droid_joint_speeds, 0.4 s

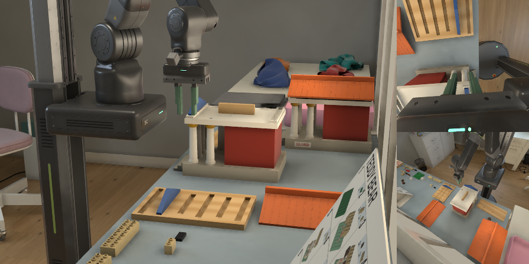R joints 26 30 114 0 36 63, 340 -209 193, 0 0 -100, -100 -1 0, 27. Torso joints 541. Base. Camera 757 -1552 521, -27 93 -27, 96 27 -1

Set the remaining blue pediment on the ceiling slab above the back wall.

[0.48, 0.46, -0.42, 0.00, -0.04, -0.48, 0.76, 0.000, 0.000, 0.000, 0.000]
